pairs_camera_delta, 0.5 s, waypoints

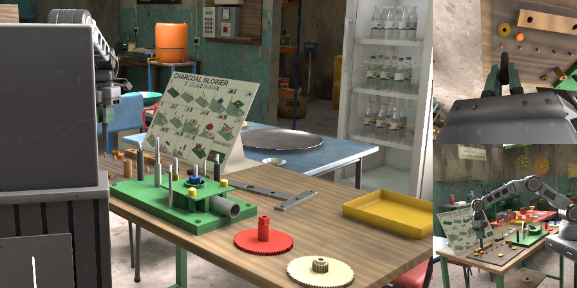R -354 -81 1697, -1 97 23, 89 12 -44, 16. Base. Camera 474, 1 -97 -24

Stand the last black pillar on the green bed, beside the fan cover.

position x=+47 y=-33 z=-102 rotation rx=-0.1 ry=+0.0 rz=+0.1 grip=-5 | base forward=+0 left=+0 turn_left=+0.0
